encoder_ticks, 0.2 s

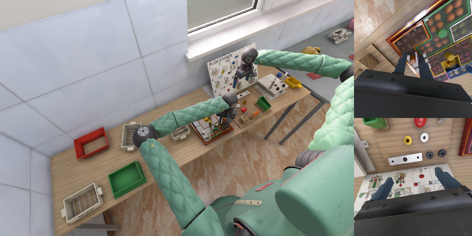R joints 121 75 -118 111 -83 89 -144, 671 -518 157, 0 0 -100, 5 100 0, 110. L joints 90 3 -95 105 -92 85 -131, 555 -265 51, 0 0 -100, 80 60 0, 31. Torso joints 536. Base. Camera 216 272 958, 50 -28 -82, -58 -81 -8
3419,2904,708,3307,1106,3060,413,110,3075,2084,972,3243,1004,3018,555,31,536,0,0,2048

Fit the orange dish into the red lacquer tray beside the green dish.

3419,2905,708,3307,1105,3060,413,110,3083,2084,981,3246,1015,3025,557,31,536,0,0,2048
